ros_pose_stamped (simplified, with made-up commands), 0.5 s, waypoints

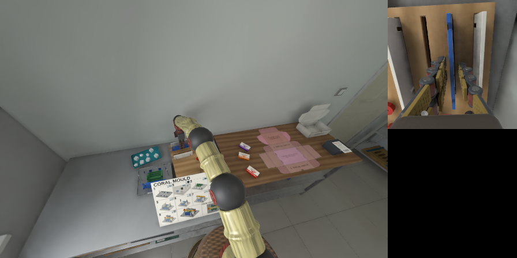R 801 215 928, -1 0 -100, 98 20 -1, 20. Base. Camera 65 187 1833, 71 -8 -70, -10 -99 0
pose: {position: {x: 0.8010, y: 0.2147, z: 0.9279}, orientation: {x: -0.631, y: -0.776, z: 0.004, w: 0.004}}
gripper: {position: 0.0200}
base: {forward: 0.0000, left: 0.0000, turn_left: 0.000}

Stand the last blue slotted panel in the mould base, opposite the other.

pose: {position: {x: 0.8013, y: 0.2149, z: 0.9258}, orientation: {x: -0.631, y: -0.776, z: 0.000, w: 0.002}}
gripper: {position: 0.0000}
base: {forward: 0.0001, left: -0.0001, turn_left: 0.000}
